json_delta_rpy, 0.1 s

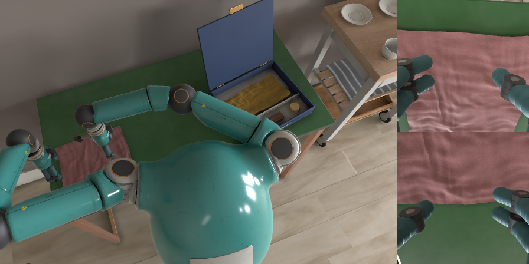R 290 316 116, 1 -1 -100, 99 16 1, 61, tips 0 -40 145, 12 39 147, -12 39 147. L 247 515 113, 0 -1 -100, 99 16 0, 62, tips 0 40 146, 12 -39 146, -12 -38 147. Base. Camera -230 57 1151, 44 -7 -90, -20 -98 -2

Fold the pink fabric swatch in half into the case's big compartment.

{"right": {"position": {"x": 4.6, "y": -4.3, "z": -18.8}, "rotation": {"roll": 0.1, "pitch": -0.2, "yaw": -0.2}}, "left": {"position": {"x": -2.2, "y": -3.1, "z": -18.8}, "rotation": {"roll": -0.1, "pitch": 0.2, "yaw": 0.0}}}
